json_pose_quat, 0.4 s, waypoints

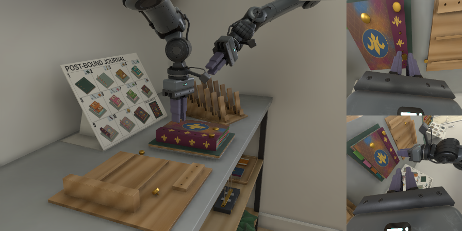R 337 -146 1061, 30 78 -54, 16 52 84, 13. L 388 18 929, 0 0 -100, 29 96 0, 17. Base. Camera 23 872 1220, 39 -87 -29, -91 -41 -1
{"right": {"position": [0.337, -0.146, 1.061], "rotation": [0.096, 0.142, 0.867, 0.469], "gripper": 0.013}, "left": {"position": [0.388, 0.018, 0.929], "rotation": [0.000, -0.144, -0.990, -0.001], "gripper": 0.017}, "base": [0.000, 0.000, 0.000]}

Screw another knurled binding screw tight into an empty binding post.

{"right": {"position": [0.337, -0.145, 1.061]}, "left": {"position": [0.391, 0.012, 0.920], "rotation": [0.000, -0.131, -0.991, 0.000], "gripper": 0.011}}
